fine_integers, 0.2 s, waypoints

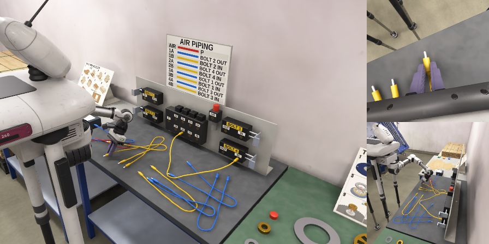R 528 217 879, -50 9 -86, 19 98 -1, 12. Base. Camera -150 -853 1705, 69 57 -46, 65 -76 4
52756,21707,87920,-2468,-26017,-570,1167,0,0,0

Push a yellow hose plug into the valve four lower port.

54921,20873,91071,-1543,-26087,-331,0,-5,3,2
